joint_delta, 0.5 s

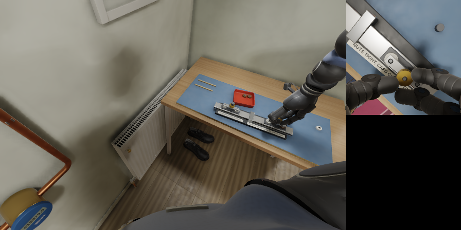R joints 17 118 -35 138 -59 6 -140, 383 -572 79, 1 0 -100, -5 -100 0, 5, tips 0 -18 159, 15 20 161, -15 -1 156. Torso joints 536. Base. Camera 138 -16 606, 60 -17 -78, -26 -96 1

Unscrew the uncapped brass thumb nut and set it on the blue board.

R504504501501499505501495t500509494i500488494m500501500 B500500500
